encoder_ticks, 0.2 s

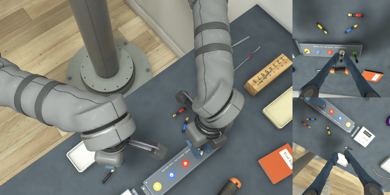R joints 73 19 -57 65 113 -134 34, 660 -165 156, 0 0 -100, 80 -60 0, 22. L joints 76 -5 -68 26 89 -93 -123, 740 32 69, 17 -5 -98, 0 100 -5, 14. Camera 801 -167 821, -33 18 -93, 48 88 0
2878,2266,1395,2785,3331,520,2432,22,2918,1992,1272,2347,3062,989,653,14

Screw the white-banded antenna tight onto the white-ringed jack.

2878,2267,1395,2785,3331,520,2432,22,2916,1997,1277,2354,3059,987,1077,14
